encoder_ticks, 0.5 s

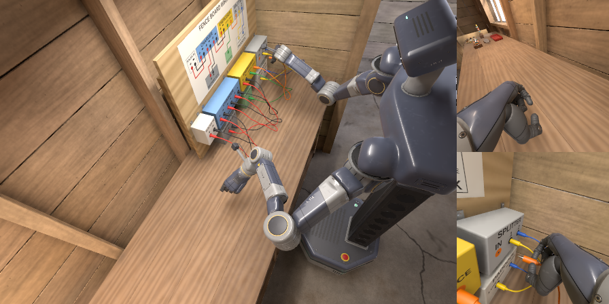R joints 29 50 -16 67 -29 -76 77, 636 -526 198, 44 -21 -87, 3 -97 25, 1, tips 18 35 106, 19 56 108, 7 45 63, -10 43 56, -22 41 51. L joints 51 76 -102 100 30 -87 139, 554 277 114, 42 -13 -90, -30 -95 0, 10, tips 18 -29 106, 17 -65 108, 7 -43 74, -10 -40 66, -21 -39 59. Torso joints 635. Base. Camera 202 652 1047, 37 -46 -81, -89 -43 -16
2378,2616,1868,2815,1719,1186,2919,1,18,35,106,19,56,108,7,45,63,-10,43,56,-22,41,51,2623,2914,886,3186,2388,1064,3627,10,18,-29,106,17,-65,108,7,-43,74,-10,-40,66,-21,-39,59,635,0,0,2048

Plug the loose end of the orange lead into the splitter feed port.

2338,2676,1864,2670,1686,1227,2998,0,19,41,103,20,50,105,7,45,63,-10,43,56,-21,41,51,2624,2914,886,3188,2388,1063,3627,10,18,-29,106,17,-65,108,7,-44,75,-10,-40,65,-21,-39,59,635,0,0,2048
